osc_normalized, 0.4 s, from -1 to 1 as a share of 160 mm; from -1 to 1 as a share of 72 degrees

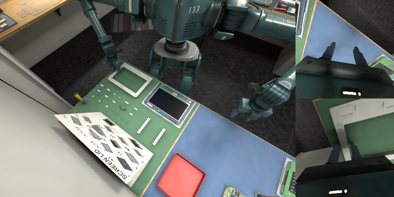R 184 -374 28, 0 0 -100, 31 95 0, 34. L 366 400 174, 0 1 -100, -4 100 1, 56. Base. Camera 719 87 802, -43 -19 -88, -33 94 -4

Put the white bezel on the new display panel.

[-0.001, 0.000, -0.002, 0.000, 0.000, 0.000, 1.00, 0.000, 0.000, 0.000, 0.000, 0.000, 0.000, -0.02, 0.000, 0.000, 0.000]
